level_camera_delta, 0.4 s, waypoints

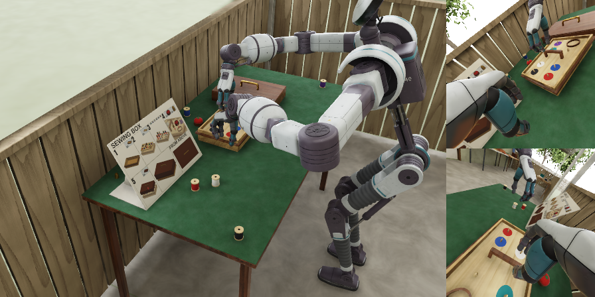R 30 1023 1810, 8 100 -3, -41 0 -91, 40, tips 21 28 153, 30 88 155, 5 88 154. L 16 997 1478, 0 100 0, 62 0 -79, 56, tips 21 -20 153, 30 -96 155, 6 -96 155. Base. Camera 1158, 0 58 81, 100 -1 0

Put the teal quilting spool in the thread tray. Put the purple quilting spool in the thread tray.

R507496511500503501509t500494500i500506500m500505500 L501499505500498500503t501502500i500500500m500499500 B500500500
